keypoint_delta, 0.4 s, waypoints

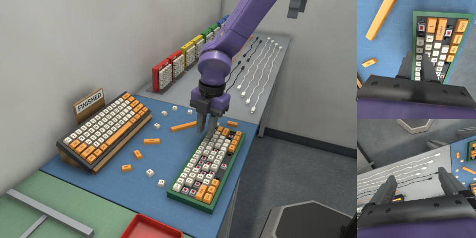R 375 175 870, 0 100 0, -54 0 -84, 94. L 79 442 596, -5 100 -1, 83 3 -56, 22. Camera 1320, 0 56 83, 100 0 0

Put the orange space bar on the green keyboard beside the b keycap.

R502500501500499499500499499 L458510594461495472493498500
